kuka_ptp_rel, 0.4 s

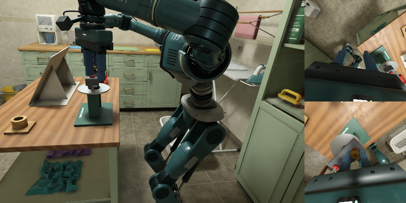R joints 109 26 -100 91 -73 89 -88, 475 -89 235, -1 0 -100, -48 -88 0, 27. L joints 131 61 -111 102 111 -100 78, 421 318 315, 1 0 -100, 62 -79 1, 52. Torso joints 380. Base. Camera 353 859 469, -17 -90 -40, -99 16 6

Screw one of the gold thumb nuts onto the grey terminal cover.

R: PTP_REL {A1 3.23, A2 -0.65, A3 -4.48, A4 -0.35, A5 3.23, A6 -3.04, A7 50.18}
R: GRIP(0.0)
L: PTP_REL {A1 0.07, A2 -0.02, A3 0.03, A4 -0.02, A5 0.05, A6 -0.08, A7 0.01}
